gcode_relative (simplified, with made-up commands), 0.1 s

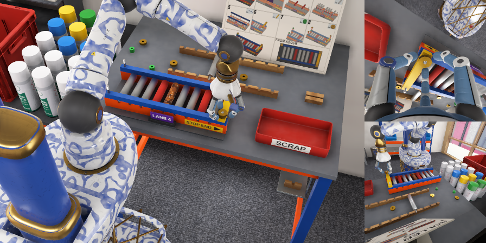R 351 -302 101, 0 1 -100, -4 100 1, 39, tips 0 -28 147, 24 14 146, -24 14 147. Base. Camera -529 -518 1077, 61 25 -75, 36 -93 -1

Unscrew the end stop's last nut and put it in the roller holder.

G91 G1 X0.0 Y0.0 Z0.0 A0.0 B0.0 C0.0 S37.1
M100 (thumb) 0.0 2.6 0.0
M100 (index) -1.3 -1.3 -0.3
M100 (middle) 1.5 -1.3 0.0
